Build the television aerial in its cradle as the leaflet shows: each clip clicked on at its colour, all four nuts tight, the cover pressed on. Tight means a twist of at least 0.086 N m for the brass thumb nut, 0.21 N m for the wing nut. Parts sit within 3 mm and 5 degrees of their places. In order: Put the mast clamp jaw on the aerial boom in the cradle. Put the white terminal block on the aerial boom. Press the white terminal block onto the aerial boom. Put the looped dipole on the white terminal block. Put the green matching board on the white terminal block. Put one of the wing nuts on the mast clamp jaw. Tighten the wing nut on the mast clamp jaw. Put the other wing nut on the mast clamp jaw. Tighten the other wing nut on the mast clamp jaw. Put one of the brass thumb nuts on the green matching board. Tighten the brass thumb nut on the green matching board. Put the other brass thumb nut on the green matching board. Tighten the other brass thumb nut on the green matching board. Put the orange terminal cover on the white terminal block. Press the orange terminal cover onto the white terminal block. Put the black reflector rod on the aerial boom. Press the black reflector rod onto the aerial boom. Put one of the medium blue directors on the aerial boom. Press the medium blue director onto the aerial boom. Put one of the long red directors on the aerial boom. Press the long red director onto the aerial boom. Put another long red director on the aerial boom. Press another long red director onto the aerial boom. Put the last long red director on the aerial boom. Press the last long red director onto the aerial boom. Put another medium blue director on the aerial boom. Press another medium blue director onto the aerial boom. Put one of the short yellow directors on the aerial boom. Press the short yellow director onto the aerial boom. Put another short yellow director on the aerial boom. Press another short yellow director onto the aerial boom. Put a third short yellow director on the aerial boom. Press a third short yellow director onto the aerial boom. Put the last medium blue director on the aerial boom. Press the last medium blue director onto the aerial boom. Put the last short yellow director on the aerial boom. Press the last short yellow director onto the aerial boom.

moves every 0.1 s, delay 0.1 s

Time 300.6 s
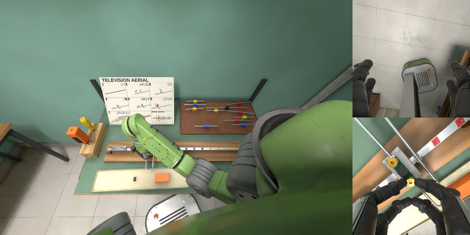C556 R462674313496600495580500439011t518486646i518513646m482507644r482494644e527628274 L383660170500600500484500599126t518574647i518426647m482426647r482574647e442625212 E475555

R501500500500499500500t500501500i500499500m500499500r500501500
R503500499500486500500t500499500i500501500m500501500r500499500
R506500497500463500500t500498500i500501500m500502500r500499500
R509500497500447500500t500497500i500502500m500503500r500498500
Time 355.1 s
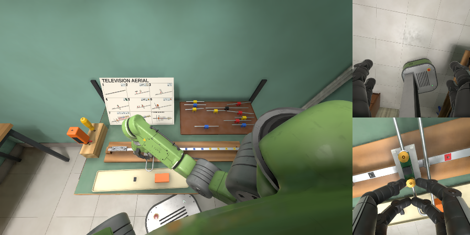C556 R464676312500600494600500495014t517485647i518515646m482507644r482492644e527627274 L383661170500600500484500599126t518574647i518426647m482426647r482574647e442626212 E475555

R507500500500460500500t500497499i500503500m500503500r500497500
R505500500500474500500i500502500m500504500r500496500
R503500500500490500500t501499500m500507501r500494501
Rm500507502r500494502
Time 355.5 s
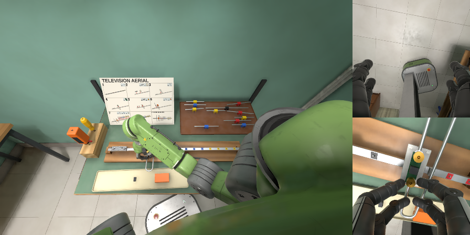C556 R466676312502600494595500533019t517482646i518517646m482511644r482488644e528625274 L383661170500600500484500599126t518574647i518426647m482426647r482574647e442626212 E475555

Rt501500501i500501500m500506502r500494502
Rt500501501i500498501m500500502r500499502
R501499499t500504500i500496500m500497501r500503501
Rt500505500i500495500m500495500
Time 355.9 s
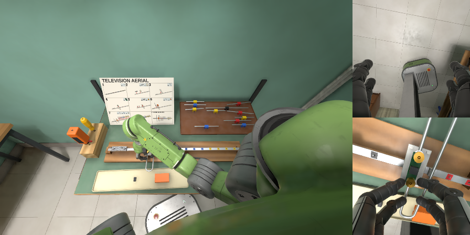C556 R466676312502600494595500532017t518484647i518516647m482515647r482484647e528625274 L383661170500600500484500599126t518574647i518426647m482426647r482574647e442626212 E475555

Rt500505500i500494500m500496500r500505500
Rt500503499i500495498m500495498r500504498
Rt500508496i500487495m500489495r500511495
R501500500500501500500t500513493i500480490m500482491r500517491
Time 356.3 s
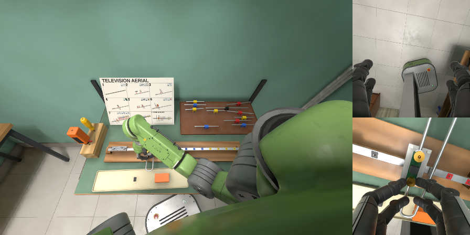C556 R466676312502600494595500532012t518486647i518514647m482508645r482491645e528625274 L383661170500600500484500599126t518574647i518426647m482426647r482574647e442626212 E475555

Rt500514493i500480490
R500499500500503500500t500515494i500479490m500486493r500514494
R498499500500517500500m500486493r500514494
R496499499500533500500e499504500
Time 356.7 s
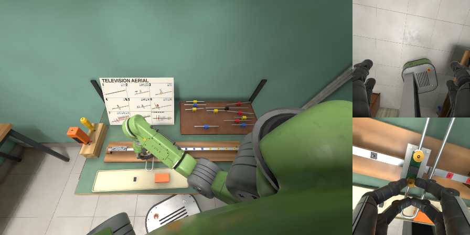C556 R465676312502600493598500522009t518487646i518513646m482505644r482494644e527625274 L383661170500600500484500599126t518574647i518426647m482426647r482574647e442626212 E475555

R495499500501541500500r500514493e500506500
R496500500500539500500e499506500
R498499500500525500500
hold
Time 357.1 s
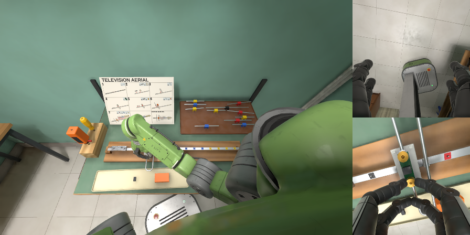C556 R463674312499600494596499472009t518487646i518512646m482505644r482494644e527626274 L383660170500600500484500599126t518574647i518426647m482426647r482574647e442625212 E475555

hold
hold
Rt500507497i500489496m500493497r500507497
R502500500500497501500t500501500i500499500m500499500r500501500
R504500500500483501500t500499500i500501500m500501500r500499500
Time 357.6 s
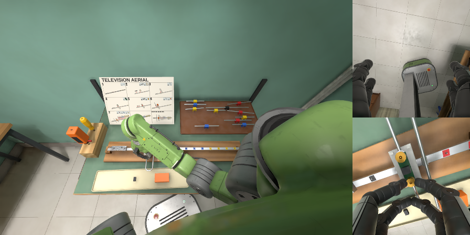C556 R463675312499600494596499472010t517487646i518513646m482505644r482494644e527626274 L383660170500600500484500599126t518574647i518426647m482426647r482574647e442625212 E475555

R506499500500468500500t500498500i500501500m500501500r500498500
R507499500500460500500t500498499i500502499m500502499
R507500500500460500500t500498500i500502500m500502500r500498500
R505500500500474500500t500497500i500503500m500503500r500497500
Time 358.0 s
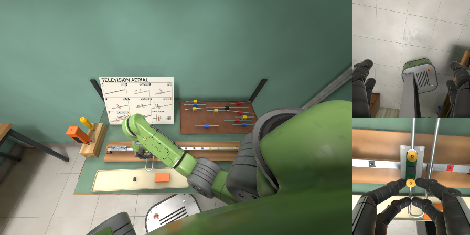C556 R465675312502600493597500524016t517484646i518516646m482508644r482492644e528623274 L383660170500600500484500599126t518574647i518426647m482426647r482574647e442625212 E475555

Rm500504500r500496500
Rt501499500m500507501r500494501
Rm500507502r500494502
Rt501503500i500497500m500502502r500498502
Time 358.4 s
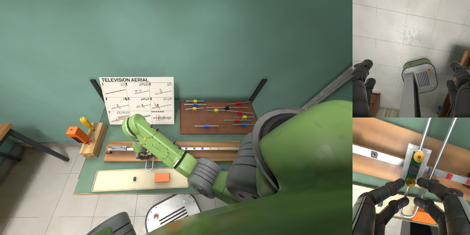C556 R466675312502600494595500532020t518482647i518518647m482514645r482486645e528622274 L383660170500600500484500599126t518574647i518426647m482426647r482574647e442625212 E475555

Rt500505500i500495500m500499502r500501502
Rt500505500i500495500m500497501r500503501
Rt500505500i500495500m500496500r500504500
Rt500505498i500493497m500494497r500507497
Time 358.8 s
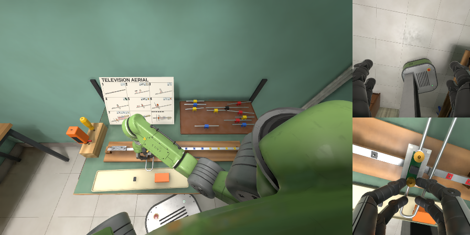C556 R465675312502600494595500532013t518486647i518515647m482513647r482487647e528622274 L383660170500600500484500599126t518574647i518426647m482426647r482574647e442625212 E475555

Rt500510495i500485493m500487494r500513494
Rt500514493i500479490m500483491r500517491
hold
R500499500501503500500t500515493i500479490m500486493r500514493
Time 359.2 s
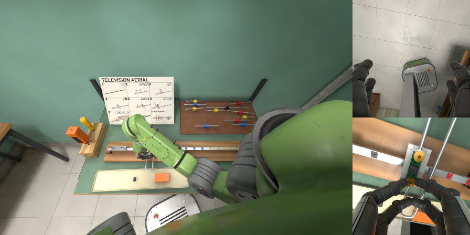C556 R466675312502600494595500532010t518487646i518513646m482506643r482494643e528622273 L383660170500600500484500599126t518574647i518426647m482426647r482574647e442625212 E475555

R498499500501518500500m500487494
R496499499500533500500i500478490
R495500500500541500500
R496500501500540500500t501513495i500481492m500489495r500511495
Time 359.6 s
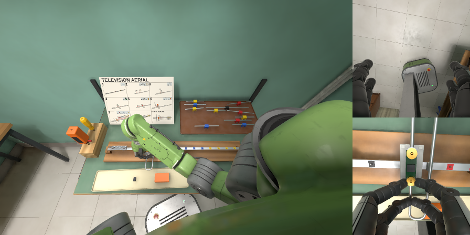C555 R463674312500600494600499493009t518488646i518512646m482506643r482495643e527625274 L383660170500600500484500599126t518574647i518426647m482426647r482574647e442625212 E475555

R498500501500525501500t501514494i500480491m500487494r500513494
R501500501500510501500
hold
hold
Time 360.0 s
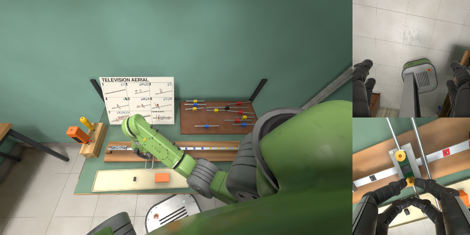C556 R463674312498600494595500470009t518487646i518512646m482506643r482495644e527627274 L383660170500600500484500599126t518574647i518426647m482426647r482574647e442625212 E475555

R501500500500499500500t501511495i500485493m500490495r500510495
R502500500500496500500t500504498i500495498m500496498r500504498
R504500499500482500500t500499500i500501500m500501500r500499500
R506500499500467500500t500499500i500501500m500501500r500499500
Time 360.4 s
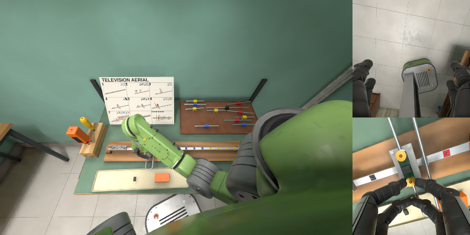C555 R463674312499600494598500481011t518486646i518513646m482506644r482494644e527626274 L383660170500600500484500599126t518574647i518426647m482426647r482574647e442625212 E475555

R507500500500460500500t500498500i500502500m500502500r500498500
R507500501500461500500t500498500i500502500m500502500r500498500
R505500501500475500500t500497500i500503500m500503500r500497500
R502499500500490500500
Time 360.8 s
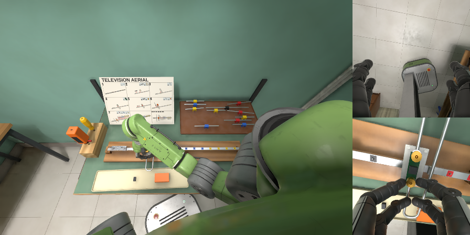C556 R465675312502600494595500531017t518483647i518516647m482509644r482491644e528623273 L383660170500600500484500599126t518574647i518426647m482426647r482574647e441625212 E475555

Rm500505501r500495501
Rm500506502r500494502
R502499499500501500500t501498500i500502500m500508502r500492502
R503491498500503500500t501493500i500508500m500512502r500488502
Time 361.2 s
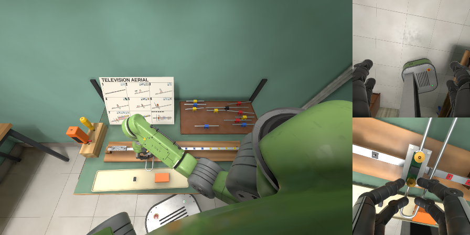C556 R465674312502600494595500532020t518482647i518518647m482515645r482485646e528623273 L383660170500600500484500599126t518574647i518426647m482426647r482574647e442625212 E475555

R504483496500507499500t500487500i500513500m500516501r500484501
R507483492501517499500t500487500i500514500m500515501r500485501
R511488487501527499500
R513495483501533499500i500505500
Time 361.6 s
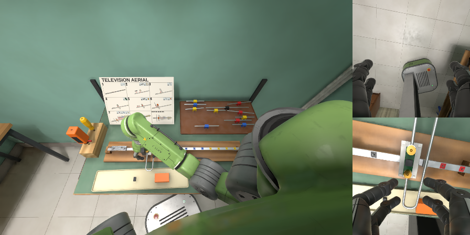C556 R468668309502600495600499509048t518468647i518532647m482531647r482469647e531622271 L383660170500600500484500599126t518574647i518426647m482426647r482574647e442625212 E475555

R514500482502535498500
R515503482501536498500
R514503483501536499500m500501500r500499500
R514504482501536499500
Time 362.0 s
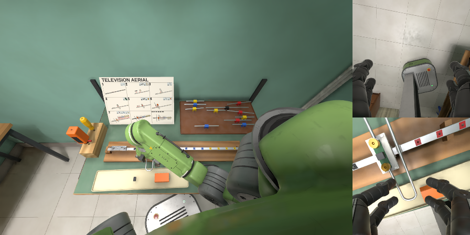C555 R473669302501600496593497464051t518467647i518533647m482533647r482467647e536625268 L383660170500600500484500599126t518574647i518426647m482426647r482574647e441625212 E475555

R514504482501536499500e517505490
R514503482501537499500e518502490
R514503482501537499500
R514504482501536499500
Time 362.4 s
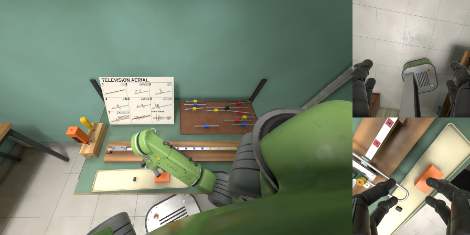C555 R479670294501600499556498417051t518467647i518533647m482533647r482467647e545628262 L383660170500600500484500599126t518574647i518426647m482426647r482574647e441625212 E475555

R514505483501536500500
R513512484501534500500
R511519486500529500500
R507521491500518500500
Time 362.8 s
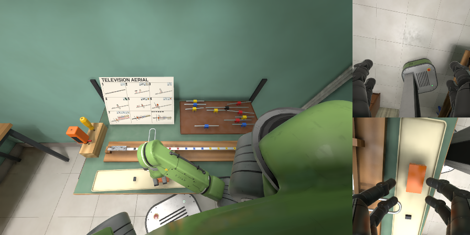C555 R484675287501600500511500401051t518467647i518533647m482533647r482467647e553634260 L383660170500600500484500599126t518574647i518426647m482426647r482574647e441625212 E475555

R504520497500508500500
R501512500
hold
R501500500
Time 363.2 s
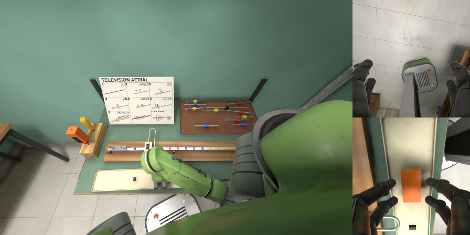C555 R485680286501600500504500400051t518467647i518533647m482533647r482467647e554636259 L383660170500600500484500599126t518574647i518426647m482426647r482574647e441625212 E475555

hold
R501501500e499506500
R500507500
R499513500
R500514500
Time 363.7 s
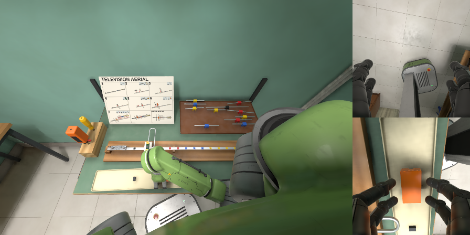C555 R485681286501600500504500400051t518467647i518533647m482533647r482467647e554638259 L383659170500600500484500599126t518574647i518426647m482426647r482574647e441624212 E475555

R500513500
R500508500
hold
hold
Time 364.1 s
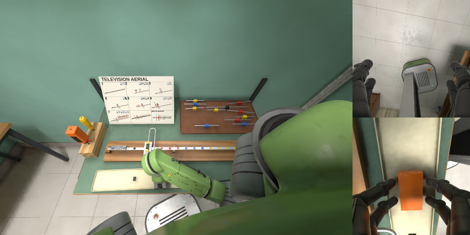C555 R485686286501600500505500400051t518467647i518533647m482533647r482467647e555639259 L383659170500600500484500599126t518574647i518426647m482426647r482574647e441624212 E475555

hold
Rt500505500i500495500m500495500r500506500
hold
Rt500505500i500495500m500495500
Rt500505500i500495500m500494500r500506500
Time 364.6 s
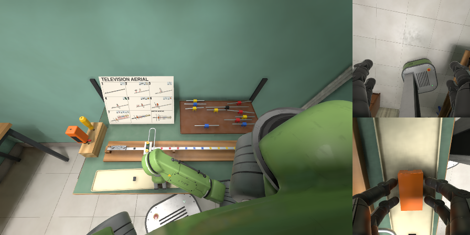C555 R485686286501600500505500400043t518471647i518530647m482529647r482471647e555639259 L383659170500600500484500599126t518574647i518426647m482426647r482574647e441624212 E475555

R501500500t500501500i500499500m500498500r500502500
Rt500506499i500491498m500491498r500509498
Rt500512496i500482495m500482494r500518494
Rt500517494i500476491m500475491r500525490
Rt500515495i500478493m500478492r500523492
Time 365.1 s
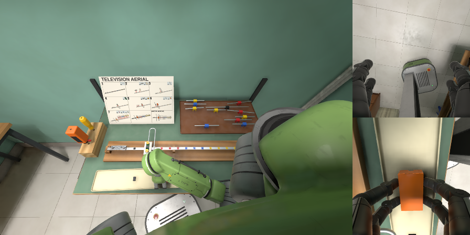C555 R485686286501600500505500400035t518475646i518526646m482526646r482475647e555639259 L383659170500600500484500599126t518574647i518426647m482426647r482574647e441624212 E475555

Rt500513496i500480493m500479493r500521493
hold
Ri500481494m500480494
Rr500520494
R501494500
R501484500
R500471502500498500500
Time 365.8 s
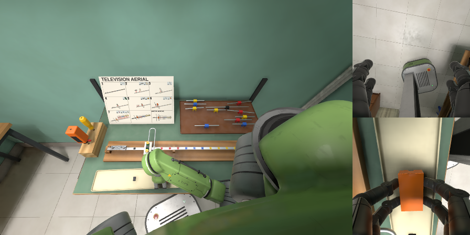C555 R485684286501600500504500400034t518475646i518525646m482526646r482475646e554638259 L383659170500600500484500599126t518574647i518426647m482426647r482574647e441624212 E475555

R499457504500495500500
R494454511500487500500
R488464521500475500500
R484478529500465499500
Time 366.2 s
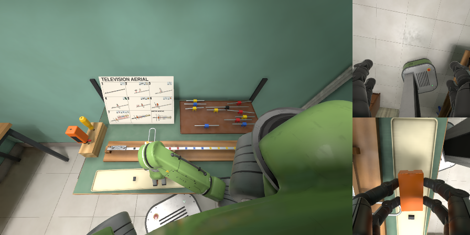C555 R483667289500600500518500402034t518475646i518525646m482526646r482475646e548629261 L383659170500600500484500599126t518574647i518426647m482426647r482574647e441624212 E475555

R482490532500461499500t500512496i500482494m500481494r500519494
R482498532500461500500
R482500532500461501500
R483500532501461501500
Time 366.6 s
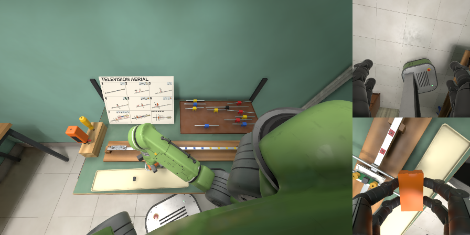C556 R475664302501600499568499426035t518475646i518525646m482526646r482475646e537623267 L383659170500600500484500599126t518574647i518426647m482426647r482574647e442624212 E475555

R483501532501461501500
R483501531501462501500
R483501530501464501500
R486503525501470501500
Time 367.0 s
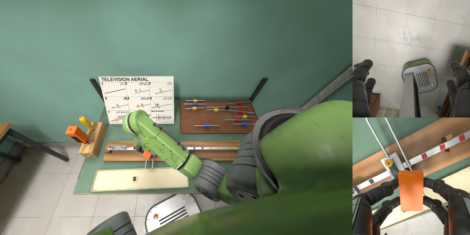C556 R467664315501600499596499473035t518475646i518525646m482526646r482475646e527619274 L383659170500600500484500599126t518574647i518426647m482426647r482574647e441624212 E475555

R491506518501478501500
R495506510501487501500
hold
hold
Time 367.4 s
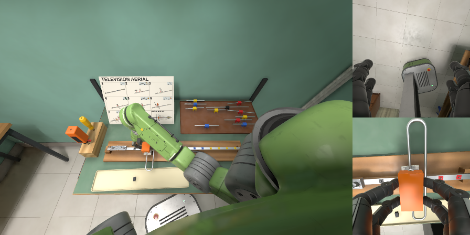C556 R464666322501600500600499501035t518475646i518525646m482526646r482475646e524619277 L383659170500600500484500599126t518574647i518426647m482426647r482574647e442624212 E475555

hold
hold
hold
R502502500
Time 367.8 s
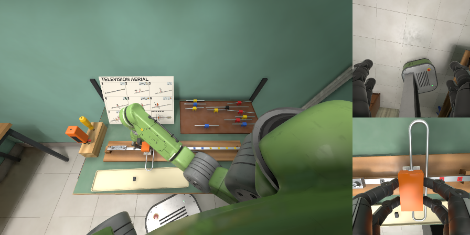C556 R463666322500600500600500501035t518475646i518525646m482526646r482475646e524619277 L383659170500600500484500599126t518574647i518426647m482426647r482574647e441624212 E475555

R502505499
R502506499
R502505499
R501503500
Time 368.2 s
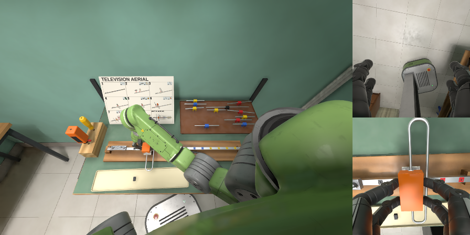C556 R464668321500600500600500501035t518475646i518525646m482526646r482475646e525620277 L383659170500600500484500599126t518574647i518426647m482426647r482574647e441624212 E475555

R501502500
R501502500
R501503500
R501504499
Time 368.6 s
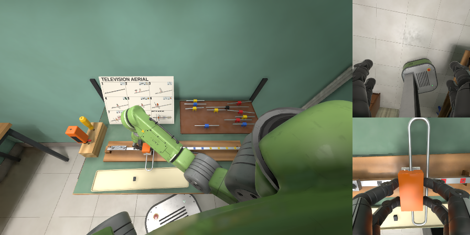C556 R464669322500600500600500501035t518475646i518525646m482526646r482475646e525621277 L383659170500600500484500599126t518574647i518426647m482426647r482574647e442624212 E475555

R501505499
R502506500
R502505500
R501505500
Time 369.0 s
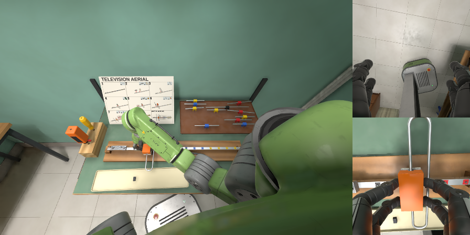C556 R464672321500600500600500501035t518475646i518525646m482526646r482475646e525622276 L383659170500600500484500599126t518574647i518426647m482426647r482574647e441624212 E475555

R501505500
hold
hold
Rt500510498i500486496m500485496r500515496
Rt500503499i500495499m500495499r500505499
